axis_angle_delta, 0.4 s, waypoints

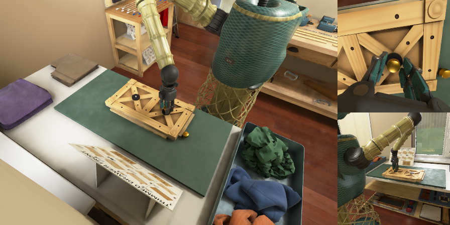R 612 -96 88, 0 0 -100, 17 99 0, 41. Base. Camera 1118 338 825, -50 -41 -76, -69 72 7

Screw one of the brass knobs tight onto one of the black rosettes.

position: 0.0 0.0 0.0; rotation: 0.00 -0.01 1.00 47.5
base: 0.0 0.0 0.0
